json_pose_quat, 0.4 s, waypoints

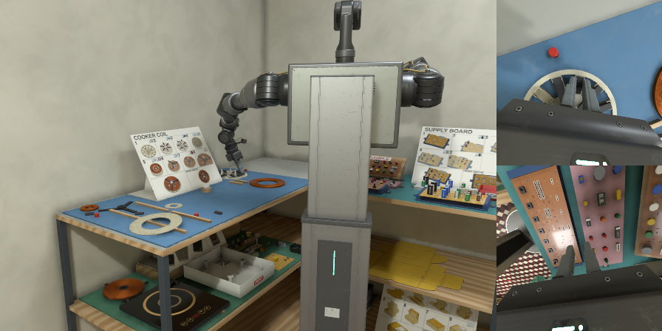R 550 -101 959, 0 0 -100, 94 -34 -1, 19. L 624 536 867, 24 -31 -92, -79 -61 0, 13. Base. Camera -1349 -47 1312, 94 26 -20, 26 -96 -1
{"right": {"position": [0.550, -0.101, 0.959], "rotation": [0.002, -0.820, -0.573, 0.001], "gripper": 0.019}, "left": {"position": [0.624, 0.536, 0.867], "rotation": [0.089, 0.879, -0.433, 0.179], "gripper": 0.013}, "base": [0.000, 0.000, 0.000]}

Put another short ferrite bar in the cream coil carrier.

{"left": {"position": [0.625, 0.536, 0.866], "gripper": 0.023}}
